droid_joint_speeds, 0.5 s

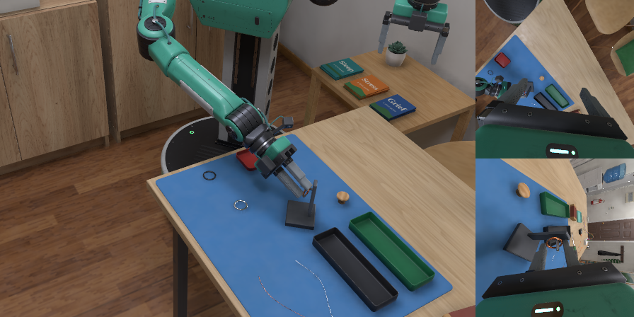R joints 78 -15 -92 44 -80 20 -107, 719 353 95, 35 82 -45, 24 39 89, 34. L joints -11 121 23 94 121 -97 15, 491 512 372, 0 0 -100, 0 100 0, 110. Torso joints 527. Camera 1748 441 1039, -74 -18 -65, -29 95 7

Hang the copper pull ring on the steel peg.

[0.00, 0.00, 0.00, 0.01, 0.00, 0.00, 0.01, 0.44, 0.00, 0.00, 0.00, 0.00, 0.00, 0.00, 0.00, 0.00, 0.000]
